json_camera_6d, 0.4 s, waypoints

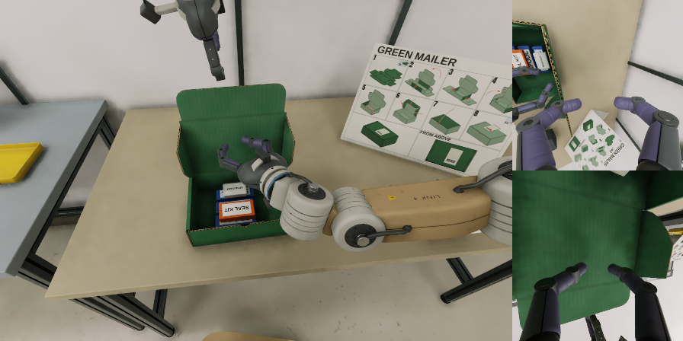R -43 -56 524, -49 -49 72, -86 37 -34, 31, tips 0 -25 146, 0 24 146. L -73 -216 476, 11 29 95, -17 -94 30, 44, tips 0 31 130, 0 -30 130. Base. Head 7 48. Camera 1343, 0 -67 -74
{"right": {"position": [-0.043, -0.056, 0.524], "rotation": [0.104, 0.791, 0.603, -0.864, 0.372, -0.339], "gripper": 0.031, "thumb": [0.000, -0.025, 0.146], "index": [0.000, 0.024, 0.146]}, "left": {"position": [-0.073, -0.216, 0.476], "rotation": [-0.978, 0.200, 0.055, -0.174, -0.937, 0.303], "gripper": 0.044, "thumb": [0.000, 0.031, 0.130], "index": [0.000, -0.030, 0.130]}, "base": [0.000, 0.000, 0.000], "head": [0.114, 0.834]}

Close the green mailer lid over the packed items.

{"right": {"position": [-0.049, -0.064, 0.537], "rotation": [0.103, 0.788, 0.607, -0.863, 0.373, -0.339], "gripper": 0.031, "thumb": [0.000, -0.025, 0.146], "index": [0.000, 0.023, 0.146]}, "left": {"position": [-0.067, -0.219, 0.514], "rotation": [-0.984, 0.164, 0.067, -0.139, -0.948, 0.285], "gripper": 0.044, "thumb": [0.000, 0.031, 0.130], "index": [0.000, -0.030, 0.131]}, "base": [0.000, 0.000, 0.000], "head": [0.114, 0.834]}
